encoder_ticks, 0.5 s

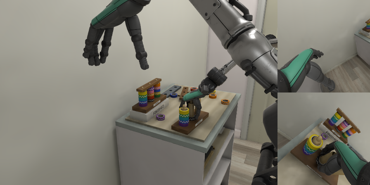R joints 77 46 -99 120 30 -73 86, 445 -88 49, -1 -1 -100, 100 3 -1, 34, tips 15 18 124, 24 67 126, 6 68 125, -10 43 56, -22 42 51. L joints 13 87 34 108 89 -95 16, 406 437 422, 0 0 -100, -100 0 0, 96, tips 15 12 123, 21 -106 124, 4 -106 125, -13 -107 122, -28 -104 102. Torso joints 277. Base. Camera 105 811 532, 53 -77 -36, -83 -55 -5
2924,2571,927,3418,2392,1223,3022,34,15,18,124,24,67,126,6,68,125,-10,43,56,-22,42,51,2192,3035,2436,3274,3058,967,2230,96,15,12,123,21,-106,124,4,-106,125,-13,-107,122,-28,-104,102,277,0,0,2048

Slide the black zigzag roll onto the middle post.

2921,2571,926,3420,2387,1223,3025,37,15,17,124,24,68,126,6,69,125,-11,44,55,-22,42,51,2192,3035,2436,3274,3058,967,2230,96,15,12,123,21,-106,124,4,-106,125,-13,-107,122,-28,-104,102,277,0,0,2048
